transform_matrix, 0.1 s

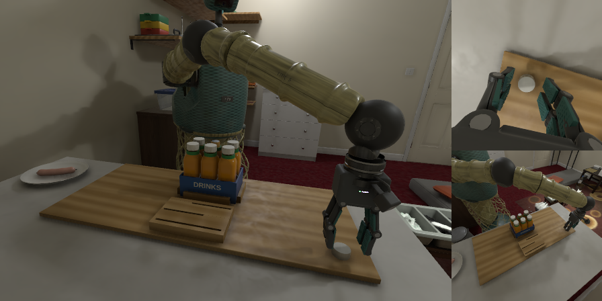R 1002 -47 64, 0 0 -100, -56 -83 0, 54. Camera 1275 -425 373, -88 35 -32, 36 93 3
matrix: 0.825 -0.565 0.001 1.002 -0.565 -0.825 -0.002 -0.047 0.002 0.001 -1.000 0.064; gripper: 0.054

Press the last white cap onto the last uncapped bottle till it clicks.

matrix: 0.826 -0.564 0.002 0.997 -0.564 -0.826 -0.003 -0.045 0.003 0.001 -1.000 0.055
